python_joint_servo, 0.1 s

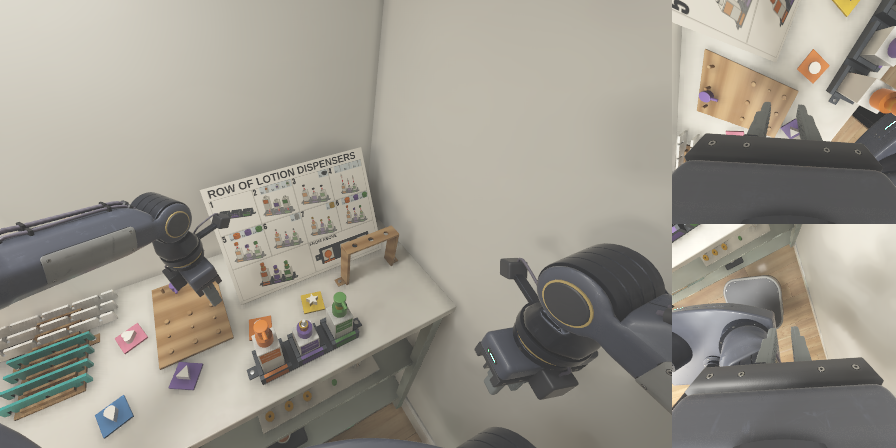R joints -14 -37 -3 132 -21 89 14, 169 -270 240, 0 0 -100, 0 -100 0, 20. L joints 25 31 44 101 -42 66 -17, 461 181 143, 4 -6 -100, -80 -59 0, 37. Torso joints 529. Base. Camera 52 -14 697, 71 -13 -69, -17 -98 0
right.servo_j([-0.252, -0.639, -0.047, 2.299, -0.371, 1.560, 0.238])
right.gripper.move(0.020)
left.servo_j([0.435, 0.545, 0.773, 1.756, -0.741, 1.150, -0.298])
left.gripper.move(0.037)
torso.move(0.529)
base.move(0.000, 0.000, 0.000)

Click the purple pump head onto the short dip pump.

left.servo_j([0.420, 0.564, 0.675, 1.716, -0.747, 1.089, -0.063])
